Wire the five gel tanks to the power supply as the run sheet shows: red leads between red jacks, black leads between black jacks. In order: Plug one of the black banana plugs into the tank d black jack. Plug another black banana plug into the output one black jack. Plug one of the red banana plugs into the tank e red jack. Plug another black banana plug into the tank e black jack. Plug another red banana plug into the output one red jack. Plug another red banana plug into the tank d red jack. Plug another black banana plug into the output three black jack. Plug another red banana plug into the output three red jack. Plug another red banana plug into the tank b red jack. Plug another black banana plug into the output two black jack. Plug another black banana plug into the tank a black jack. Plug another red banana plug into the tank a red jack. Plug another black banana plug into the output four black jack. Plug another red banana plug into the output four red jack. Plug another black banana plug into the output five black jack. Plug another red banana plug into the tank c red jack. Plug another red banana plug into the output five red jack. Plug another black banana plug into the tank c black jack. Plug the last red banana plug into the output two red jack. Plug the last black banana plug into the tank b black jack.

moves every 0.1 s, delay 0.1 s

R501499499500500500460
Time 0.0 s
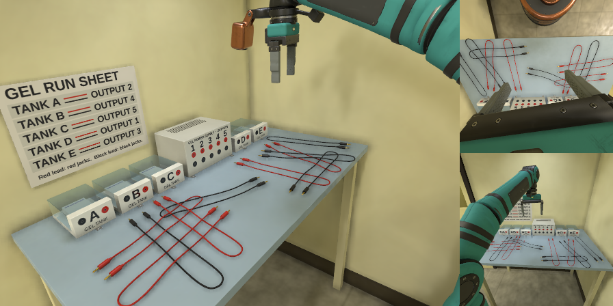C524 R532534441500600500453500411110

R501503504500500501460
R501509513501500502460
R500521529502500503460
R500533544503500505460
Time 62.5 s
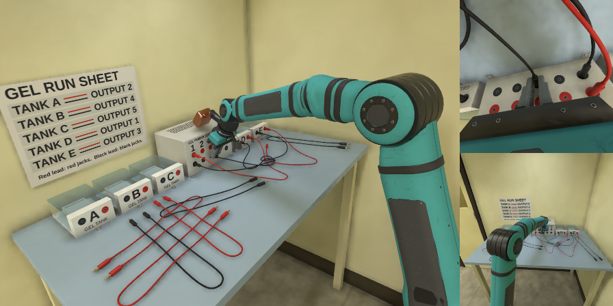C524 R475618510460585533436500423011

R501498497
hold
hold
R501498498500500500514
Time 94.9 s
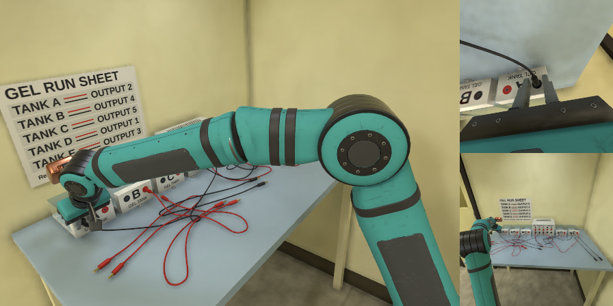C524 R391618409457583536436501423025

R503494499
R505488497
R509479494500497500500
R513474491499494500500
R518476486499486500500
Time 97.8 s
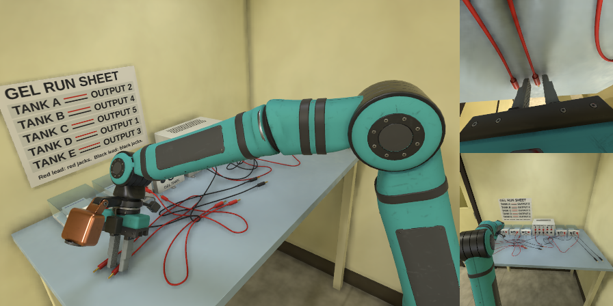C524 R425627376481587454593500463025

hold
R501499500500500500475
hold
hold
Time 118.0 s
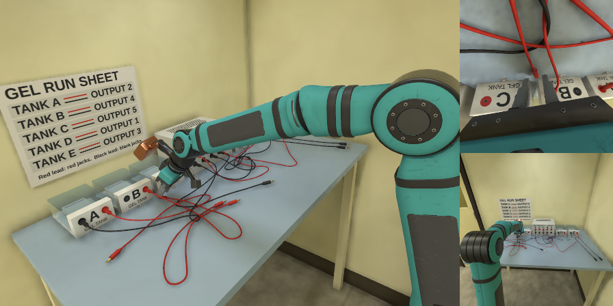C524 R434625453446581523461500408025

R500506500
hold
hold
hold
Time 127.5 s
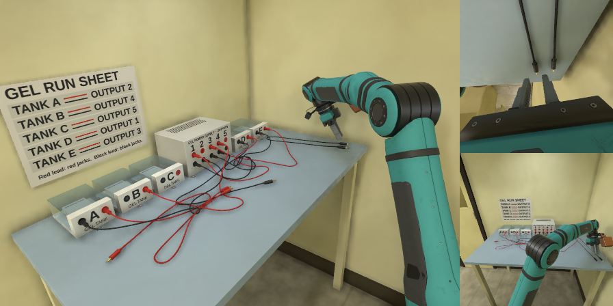C524 R610617536545587479543500590025

R501499499500501500500
R501499499
hold
R501500498
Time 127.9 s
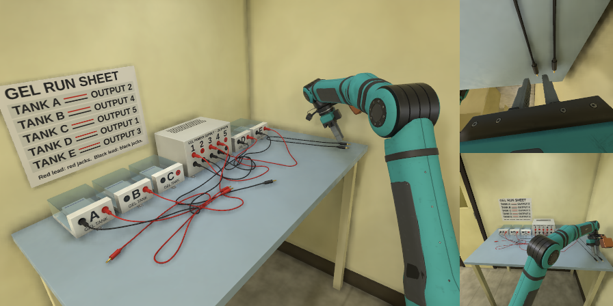C524 R610618536545587478544500590025

R502506498
R504514497500501500500
R505519497
R505520497500502500500
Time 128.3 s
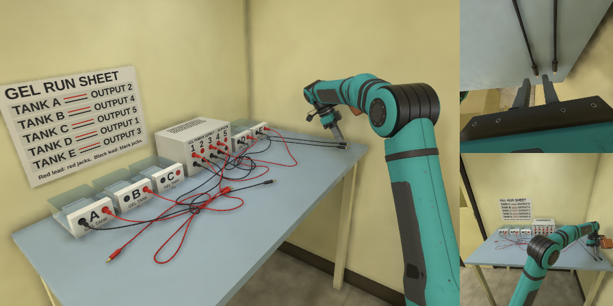C524 R611622536545587477545500589025

R504515497
R503511497
R502506498
hold
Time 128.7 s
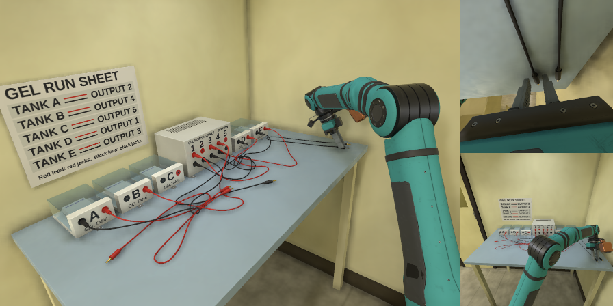C524 R612627535544587477546500589025

hold
hold
R500499499500500500475
hold
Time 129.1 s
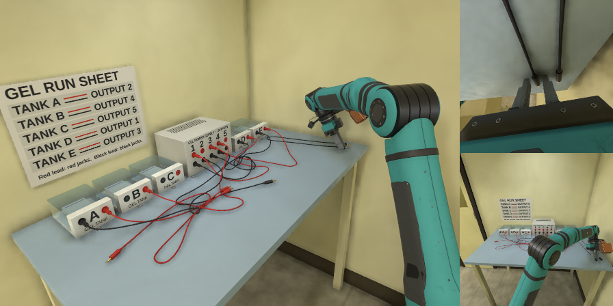C524 R612627535544587477546500589012

hold
hold
R500497499
R498491498500499501500
R495482497500497501500
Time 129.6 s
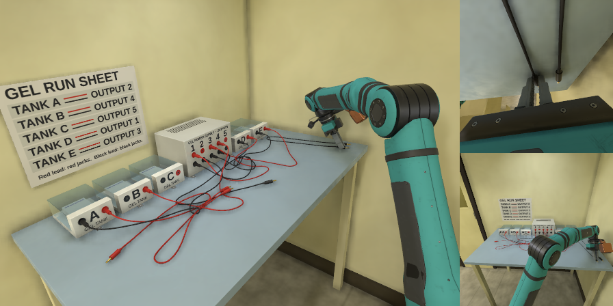C524 R612627535544587477546500589011

R485470495500493500500
R474463492501487500500
R463462489501479500500
R455466487500472500500
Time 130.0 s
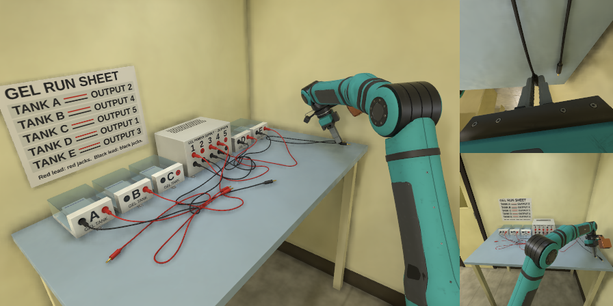C524 R602615533547587485530500595011

R451470486500465500500
R448475487500460500500
R447478486501456500500
R446480486501455500500
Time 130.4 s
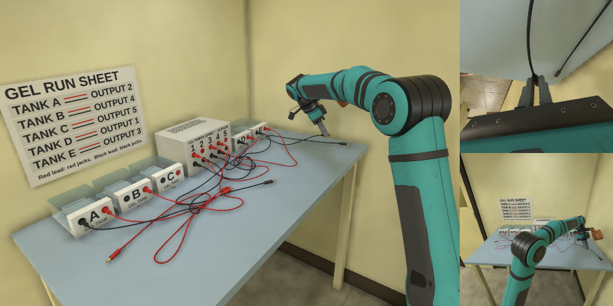C524 R587608530550587504491501600011

R445483486501455501500
R445485486501455501500
R444487487501455501500
R444488487501454501500
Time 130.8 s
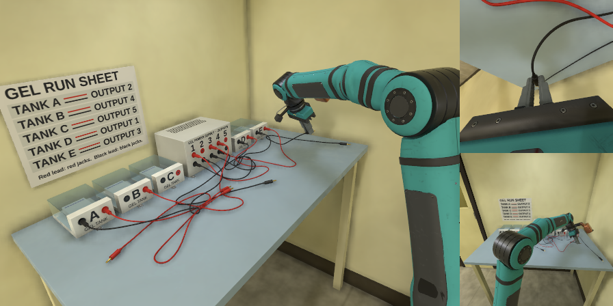C524 R569603526542587528443501582011

R443489487501454501500
R443491488500454501500
R442492488500455501500
R442494489500455501500
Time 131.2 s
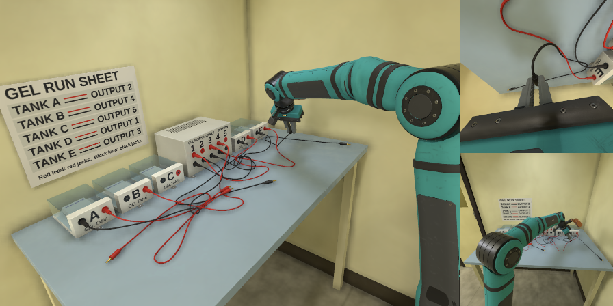C524 R550600522522587545409501542011

R442495489501455502500
R443497490501454502500
R442499491501454502500
R442500492500454502500
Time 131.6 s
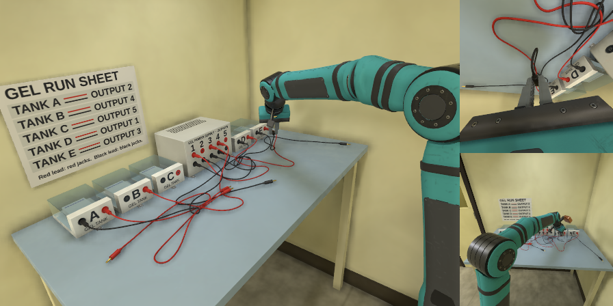C524 R528600519493587550401501485011

R442503494500455501500
R442506496500456501500
R443511498500460502500
R445516502500466502500
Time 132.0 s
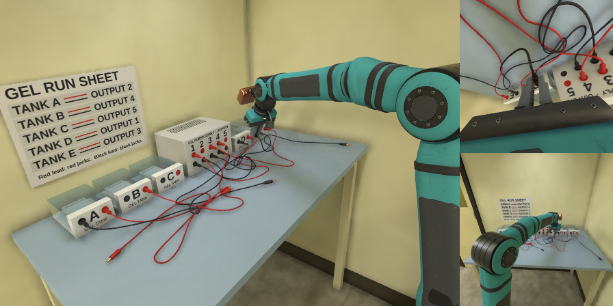C524 R509603518471587541420501440011

R453521506500474502500
R463524510500481501500
R475522511499487501500
R484516509
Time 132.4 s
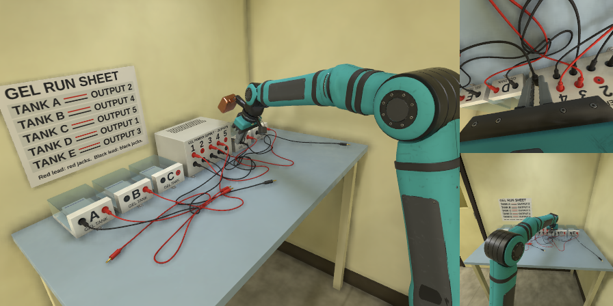C524 R497610521462587533435500424011

R492509505
hold
hold
hold
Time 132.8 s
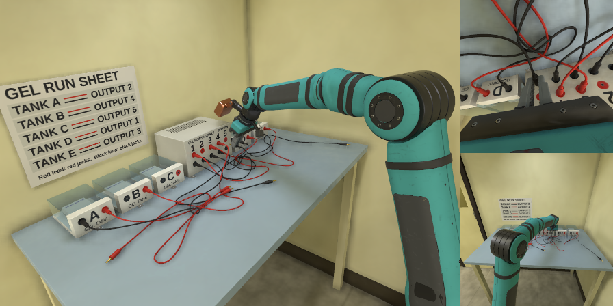C524 R496612522461587532436500423011

R497508502501499500500
R494515505
R492516506
R492511506
R492504506
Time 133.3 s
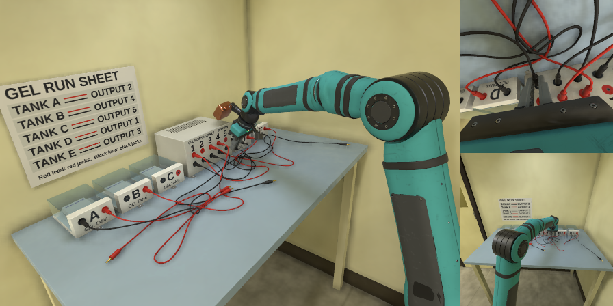C524 R493617524461586532437500423011

R491500506
R489499507
R488498508
R489498508
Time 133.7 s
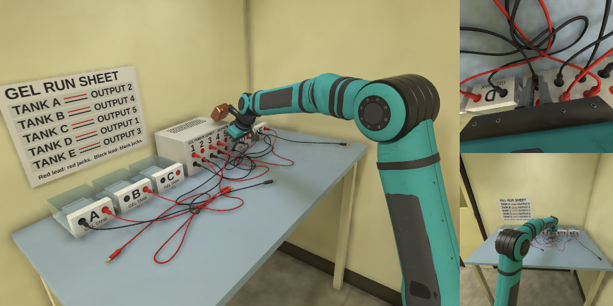C524 R491618527461586532436500423011

R490498507
hold
hold
R495498503
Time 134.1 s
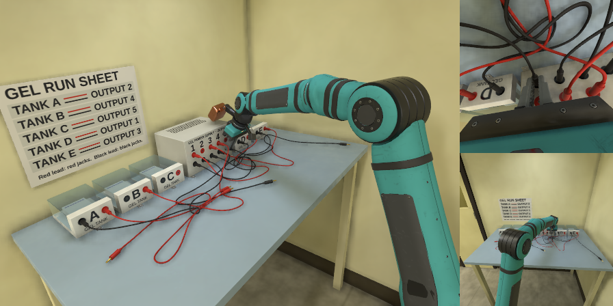C524 R489617528462587531437500423011

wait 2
R498498500
R501498498
hold
R501498498
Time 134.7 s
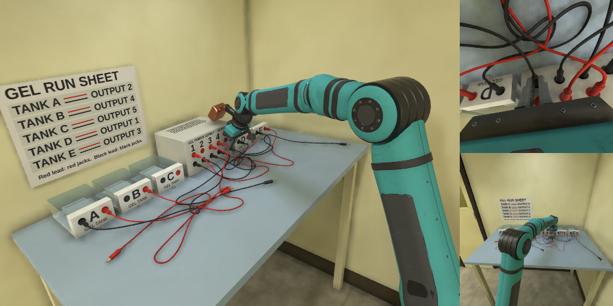C524 R489618528462587532436501423011

R501498498500500501500
hold
hold
R500498498500500500515
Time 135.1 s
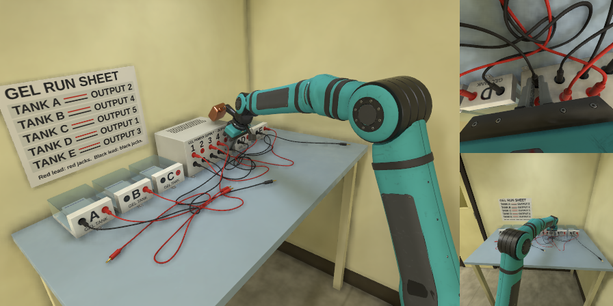C524 R489618528461586532436500423011

hold
hold
hold
R503493497
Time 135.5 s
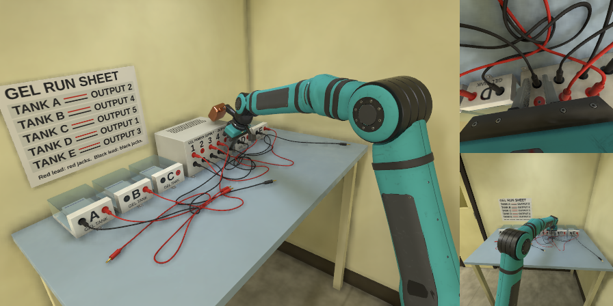C524 R489618528461586532436500423026

R506485495
R510471488500502500500
R513458479500506500500
R512455466500514500500
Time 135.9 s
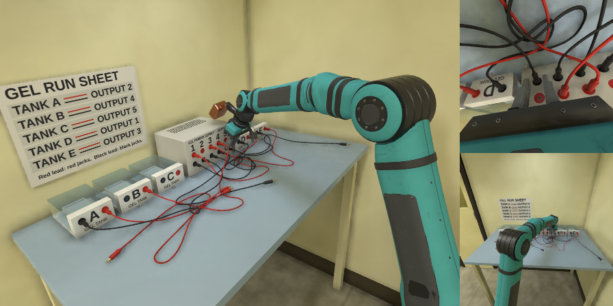C524 R492610525462586533435500424026

R508461451500524500500
R502474440500532500500
R497485434500537500500
R494494433500539500500
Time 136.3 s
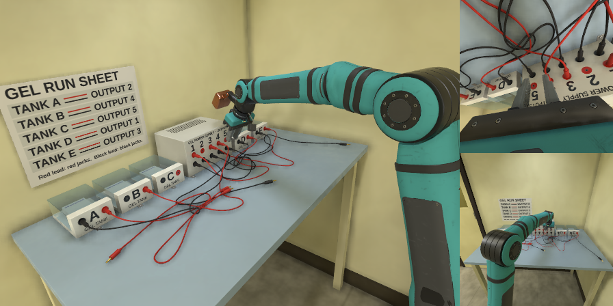C524 R493601510472587541417500444026

R492499433500540500500
R492504433500541500500
R491508432500542500500
R490513432500543499500
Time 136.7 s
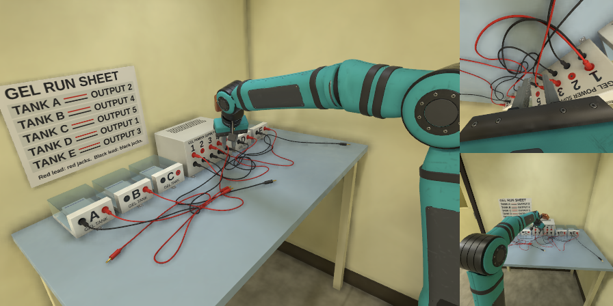C524 R490602486496587550400499493026

R490518433500543499500
R491524437500543499500
R493530446500541499500
R496532459499537499500
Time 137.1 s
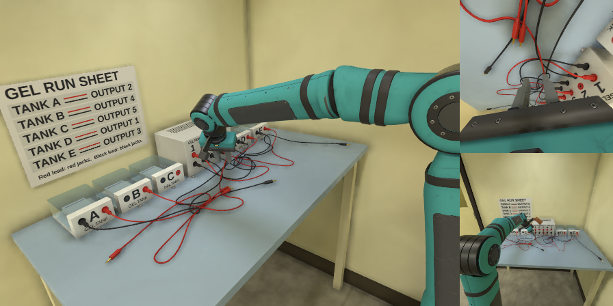C524 R486609465520586547408499540026

R499529475499530499500
R500523487499521500500
R501513495499512500500
hold
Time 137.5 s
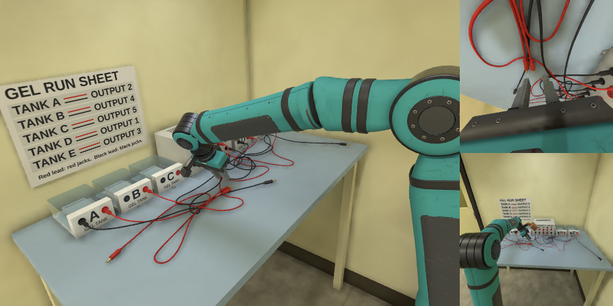C524 R486617459531586540422499563026

hold
hold
hold
hold
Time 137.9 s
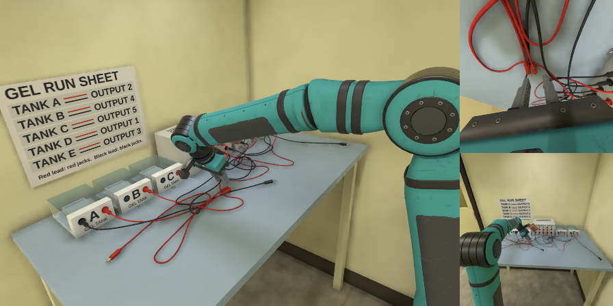C524 R486618459532586538424500565026

hold
R501500500
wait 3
R508502507500501500489
R515505514
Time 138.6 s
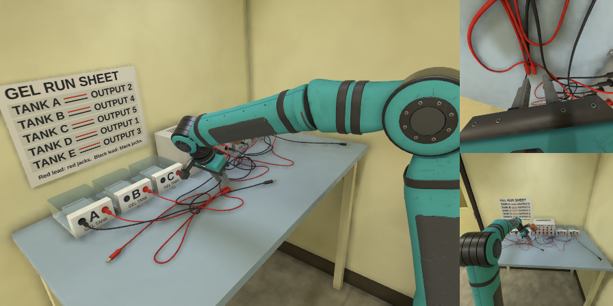C524 R486618459533586538424500565025

R522509520500502500500
R522510521
R516513515500501500500
R509514508
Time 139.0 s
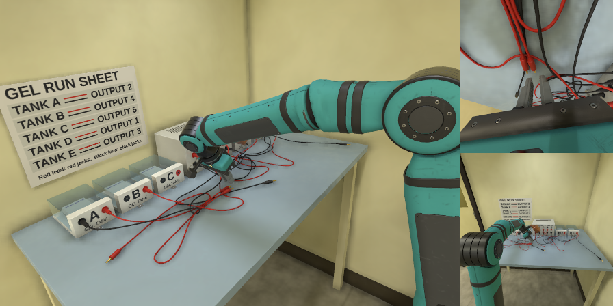C524 R493622466533587537425500567015

R503514502
R501511499
R497507495
R492503490
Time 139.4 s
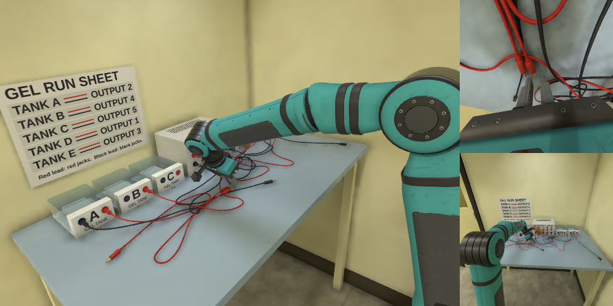C524 R494626466533587537426500567015

R488500486
R487499484
R487498483
R488498484
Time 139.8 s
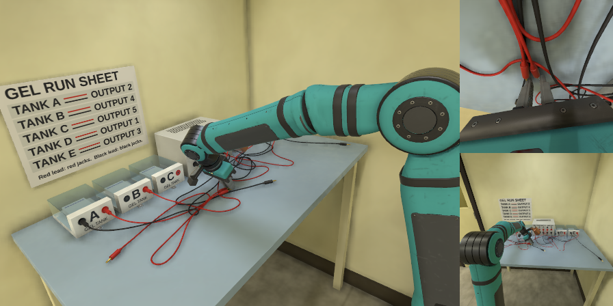C524 R490627462533586537426500567015

R491498488
hold
hold
hold
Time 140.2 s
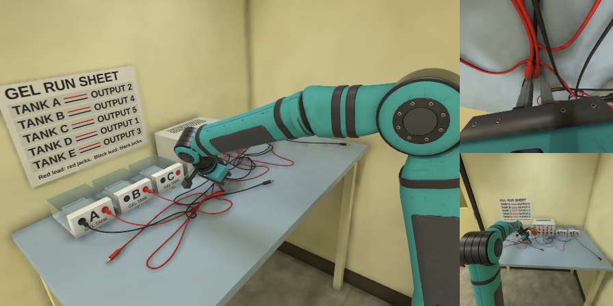C524 R487626459534586537426500567015

hold
hold
R500500499500500500485
hold
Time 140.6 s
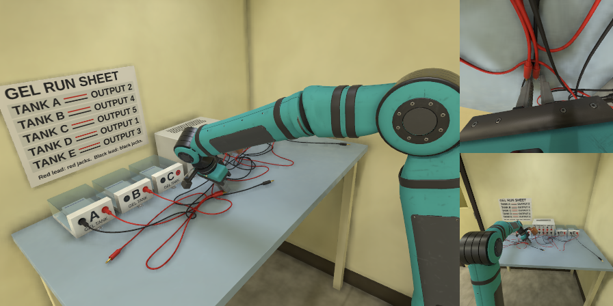C524 R487626459534586537425500567014

hold
hold
R500498500
R498493504
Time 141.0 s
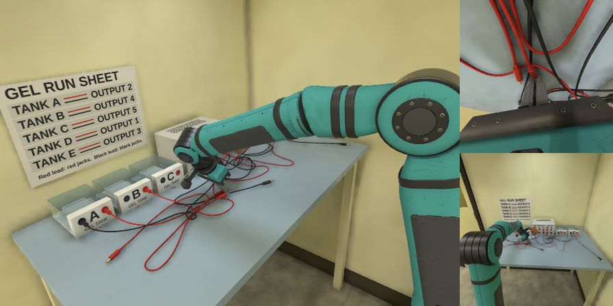C524 R487627459534586537425500567003

R495489509
R492488515
R489491520
R488498521
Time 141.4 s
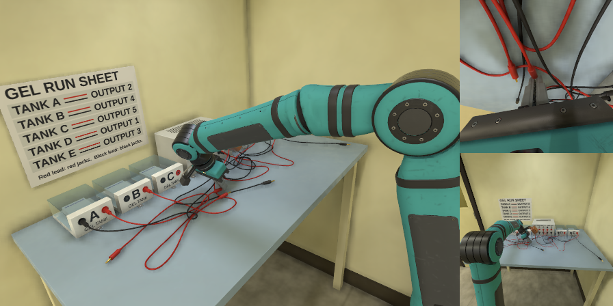C524 R485624462534587537425500567003

R489504519
R492508513
R495509508
R498505504
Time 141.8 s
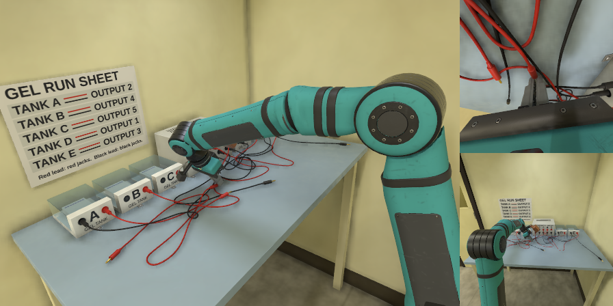C524 R481626469534587537425500567003

hold
hold
hold
R501500499500500500516
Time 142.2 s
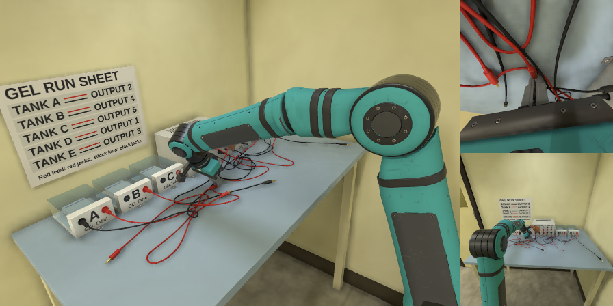C524 R481627469534586537425500567003

hold
hold
hold
R499498498
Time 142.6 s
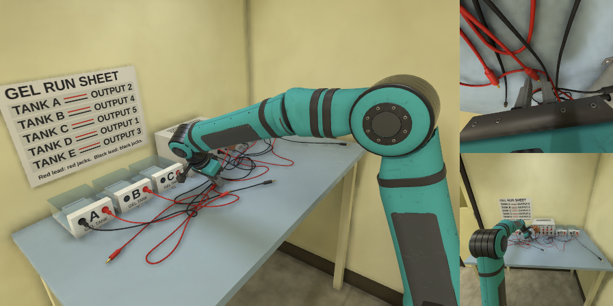C524 R481627469534587537425500567019

R496498494
R492498490
R489499486
R488499486
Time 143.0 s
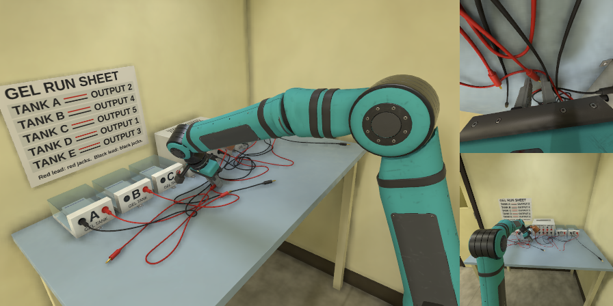C524 R479627467534586537426500567019

R492499489
R496499494
hold
hold
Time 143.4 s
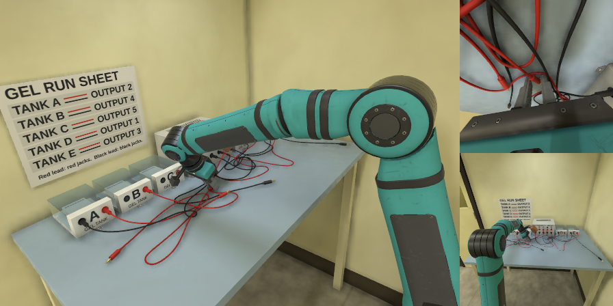C524 R477627465534586537426500567019

hold
R499499497
R498499495
R498499495
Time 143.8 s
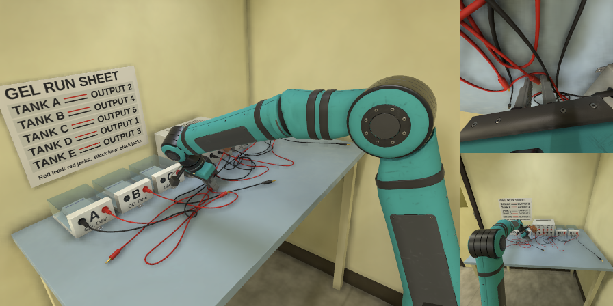C524 R476627464534586537426500567019

hold
R499499498500500500497
hold
hold
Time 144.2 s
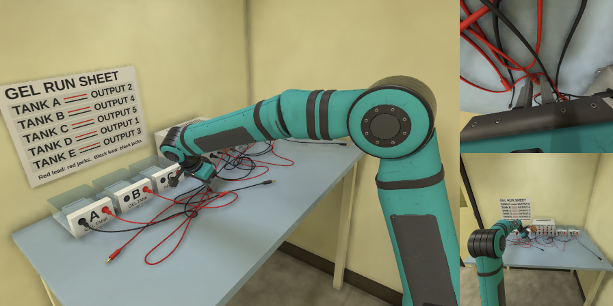C524 R476627463534586537426500567016

hold
hold
hold
R501498499500500501492
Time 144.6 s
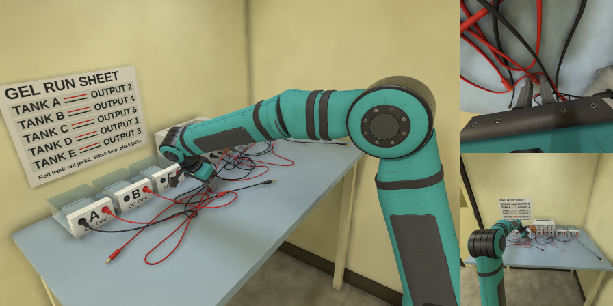C524 R476627463534586537426500567016

R501498499500500501492
R501499499500500500489
hold
R500499499
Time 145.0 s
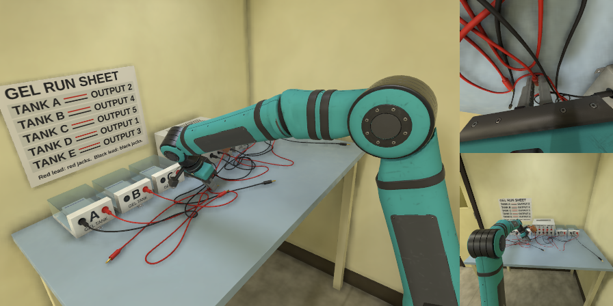C524 R476627463534586537426500567011

hold
R500496499
R501493499
R501488499
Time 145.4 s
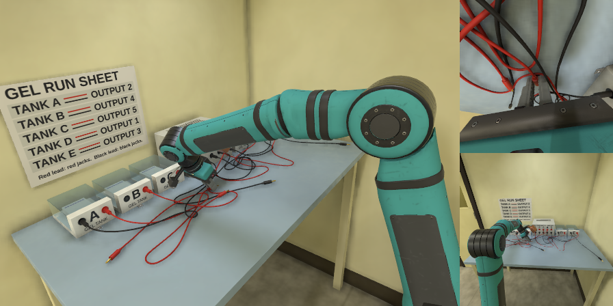C524 R476626463534586537426500567011

R501482499
R501478499
R501475499
R500474499500499500500
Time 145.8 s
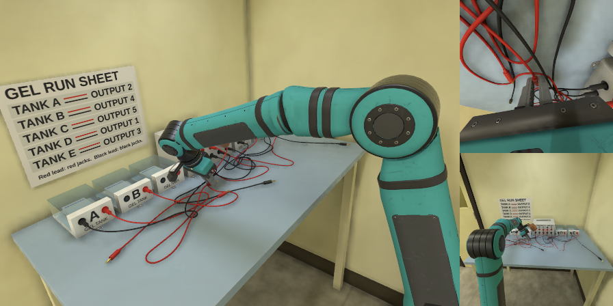C524 R476620463534586537426500567011

R500473499500496500500
R501478499500495500500
R501485499
hold
